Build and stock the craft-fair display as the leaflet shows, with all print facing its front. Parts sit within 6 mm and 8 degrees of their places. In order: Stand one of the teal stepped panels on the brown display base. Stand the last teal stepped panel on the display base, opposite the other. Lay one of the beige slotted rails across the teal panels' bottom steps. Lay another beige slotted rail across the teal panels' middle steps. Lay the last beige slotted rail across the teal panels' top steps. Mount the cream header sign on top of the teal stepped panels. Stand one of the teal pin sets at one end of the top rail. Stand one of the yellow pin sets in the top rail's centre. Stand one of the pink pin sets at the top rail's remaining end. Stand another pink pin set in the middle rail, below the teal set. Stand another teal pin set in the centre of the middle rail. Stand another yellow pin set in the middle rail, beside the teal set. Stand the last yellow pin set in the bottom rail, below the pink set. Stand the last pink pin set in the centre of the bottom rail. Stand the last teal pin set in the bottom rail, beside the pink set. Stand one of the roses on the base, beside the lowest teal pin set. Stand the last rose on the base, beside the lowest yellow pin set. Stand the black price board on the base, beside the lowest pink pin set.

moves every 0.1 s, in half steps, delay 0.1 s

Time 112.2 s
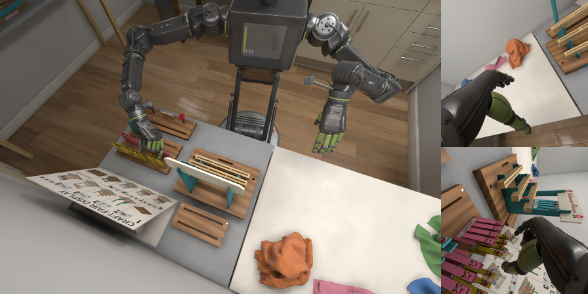C563 R426687336475573436593500464044t515506624i515587625m506544574r490540566l478539560e412637447 L584661340500600501521499598096t515512623i521394624m504394625r487393622l472396602e652651386

hold
hold
R501512502
R503524501
R503528501
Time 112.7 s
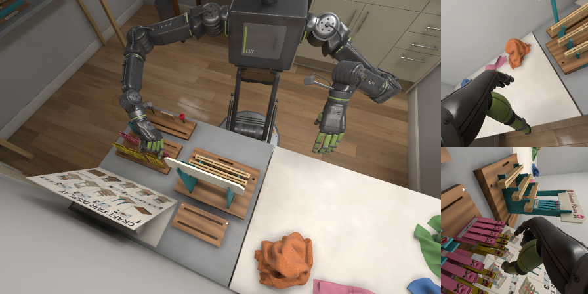C563 R426688336475573436593500464044t515506624i515587625m506544574r490540566l478539560e412638446 L584661340500600501521499598096t515512623i521394624m504394625r487393622l472396602e652651386

R503522501
R501514502
R501502502
R501498502500502500500
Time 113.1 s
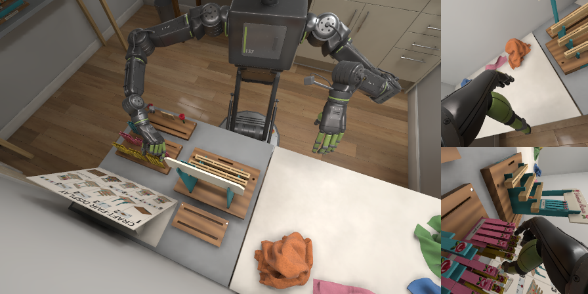C563 R426694335475573436593500464044t515506624i515587625m506544574r490540566l478539560e413640446 L584662340500600501521499598096t515512623i521394624m504394625r487393622l472396602e652651386

Rt500506500i500495500
R501496502
hold
Rt500504500i500495500
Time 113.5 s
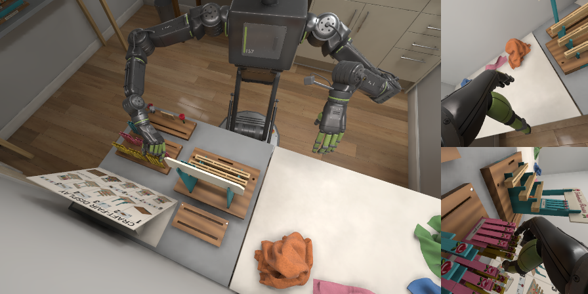C563 R426694335475573437593500463039t515510624i515584625m506544574r490540566l478539560e412640446 L584661340500600501521499598096t515512623i521394624m504394625r487393622l472396602e652651386

Rt500504500i500495500
Ri500495500
Rt500500501i500499500
Rt501505500i501495500m500500499r500500499l501500499
Rt501511499i501490499m500500497r500500497l501500497
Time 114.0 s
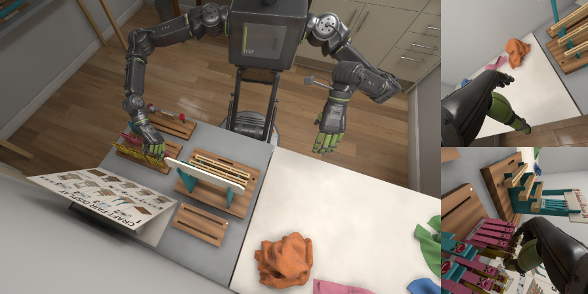C563 R426693335475573437593500463034t515513624i515580626m506544574r490540566l478539560e412640446 L584662340500600501521499598096t515512623i521394624m504394625r487393622l472396602e652651386

Rt501514498i501487498
Rt500512498m500500497r500500497
Rt500514498i501486498m500500497r500500497l501500498
Rm500500497l501500498
Rm500500497r500500497l500500498
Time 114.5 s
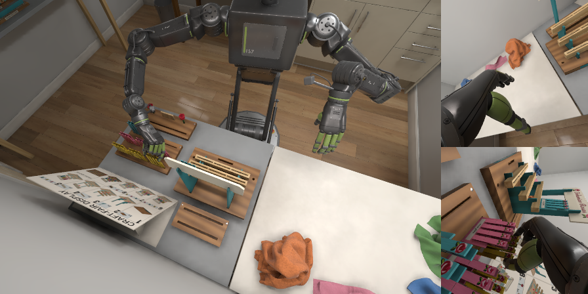C563 R426693335475573437593500463032t515514624i515578625m506544570r490540561l479539556e412640446 L584662340500600501521499598096t515512623i521394624m504394625r487393622l472396602e652651386

Rm500500497r500501497l500500498
R502494503
R502480503m500500497r500501498l500501498
R506462501
R522450501
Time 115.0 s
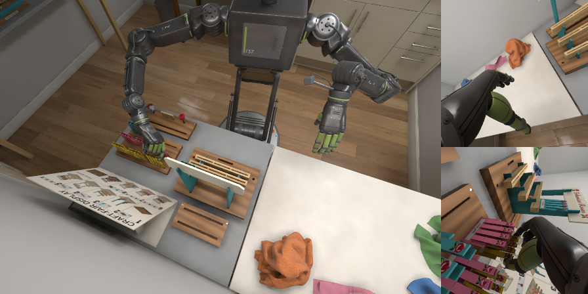C563 R426692336475573437593500463032t515514624i515578625m506544566r490541558l479540553e412639446 L584662340500600501521499598096t515512623i521394624m504394625r487393622l472396602e652651386

R539442499m500501498r500501498l500501498
R558432495
R570426492e500472481
R575428489r499502499
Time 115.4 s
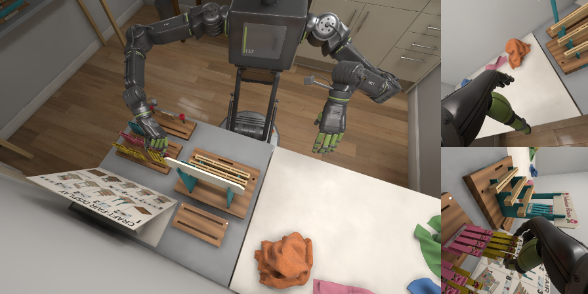C563 R434680335474573437593501463032t515514624i515578625m506545563r490542556l478541551e412635446 L584661340500600501521499598096t515512623i521394624m504394625r487393622l472396602e652651386

R579432486501500497500
R583438482
R583440479502500499500
R584444476
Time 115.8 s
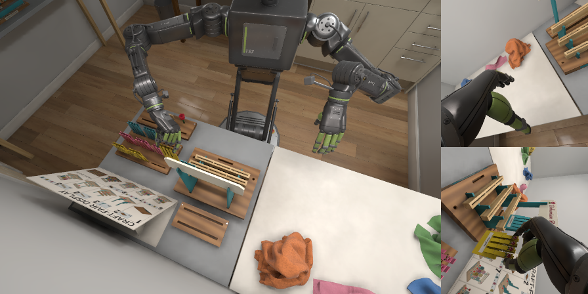C563 R451665331475573437593500463032t515514624i515578625m506545563r490543555l478541551e413631439 L584662340500600501521499598096t515512623i521394624m504394625r487393622l472396602e652651386

R586448472502500499500
R589452469e530476427
R587456462502500499500
R586466456
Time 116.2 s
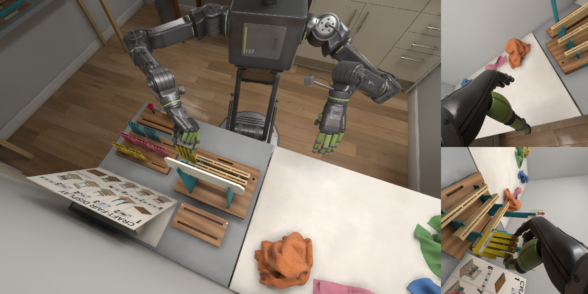C563 R470654325475574438593500463032t515514624i515578625m506545563r489543555l478541551e418627424 L584662340500600501521499598096t515512623i521394624m504394625r487393622l472396602e652651386

R581478448502500499500
R565498438503500498500
R546516438
R523526457502500499500
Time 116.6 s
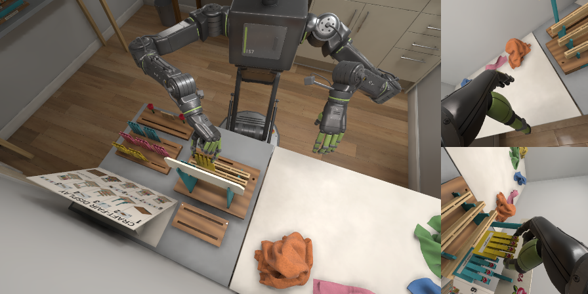C563 R487650313475576440593501463032t515514624i515578625m506545563r489543555l478541551e430624407 L584662340500600501521499598096t515512623i521394624m504394625r487393622l472396602e652651386

R506528482
R497518499
R498504504
hold
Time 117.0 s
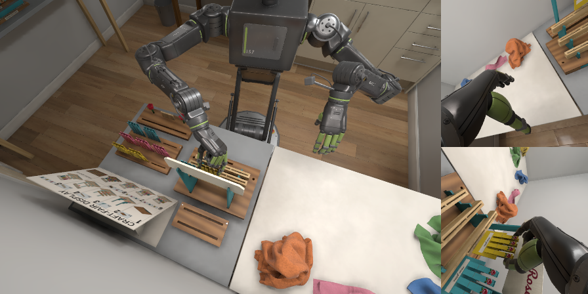C563 R491655307475577441593501463032t515514624i515578625m506545563r489543555l478541551e435627402 L584662340500600501521499598096t515512623i521394624m504394625r487393622l472396602e652651386

hold
hold
hold
R498498504
hold
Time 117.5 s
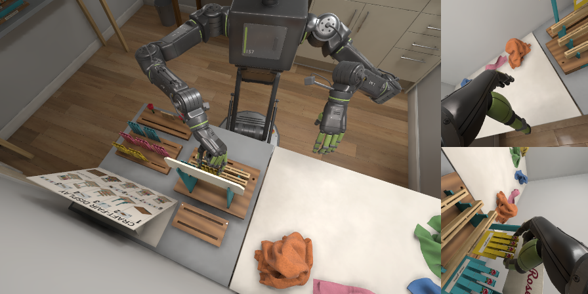C563 R490656307476577441593501463032t515514624i515578625m506545563r489543555l478541551e434627402 L584662340500600501521499598096t515512623i521394624m504394625r487393622l472396602e652651386

hold
hold
R498504501
R498510501502500499500
R498512501
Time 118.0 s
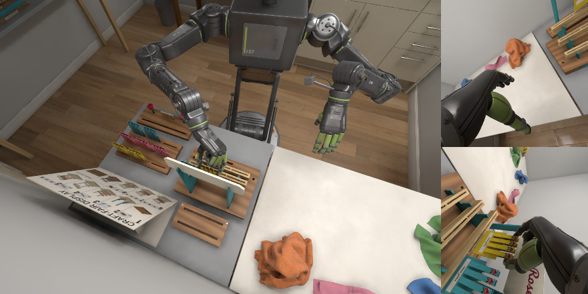C563 R490656307476577441593501463032t515514624i515578625m506545563r489543555l478541551e434627402 L584662340500600501521499598096t515512623i521394624m504394625r487393622l472396602e652651386

R499512503
R499514503
R499514503
R499508503
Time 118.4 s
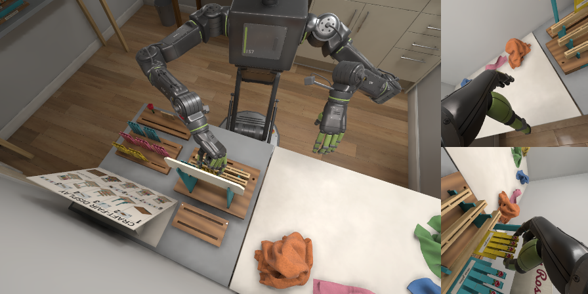C563 R490660307476577442593501463032t515514624i515578625m506545563r489543555l478541551e434629402 L584662340500600501521499598096t515512623i521394624m504394625r487393622l472396602e652651386

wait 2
Rt501507499i501493499
Rt501500500i500499500
Rt500498500i500502500
Rt500496500i500504500
Rt500495500i500505500m500499503r500499502l500499501
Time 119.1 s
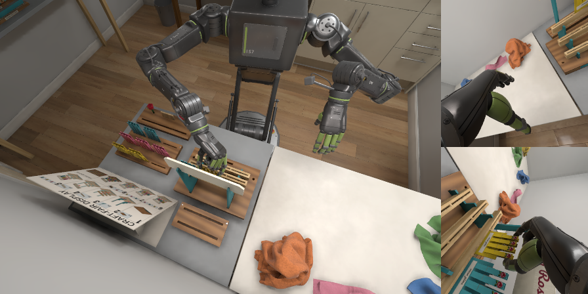C563 R490661307476577441593501463035t515512624i515580625m506545563r489543555l478541551e434630402 L584662340500600501521499598096t515512623i521394624m504394625r487393622l472396602e652651386

Ri500505500m500500506r501496504l501497503
Rt500498500i500502500m500500506r500499505l501498505
Rm500500506r500499503
Rt500501500m500499505r500500506
